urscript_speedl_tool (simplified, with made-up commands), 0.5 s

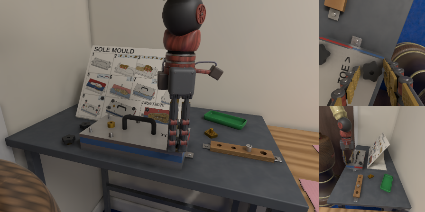R 47 241 422, 0 100 0, 8 0 -100, 44. Camera 320, 1 35 94, 100 -3 0

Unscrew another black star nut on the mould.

speedl(in_tool([0.001, -0.001, 0.001, 0.00, 0.01, 1.85]), a=5)
rq_move(170)
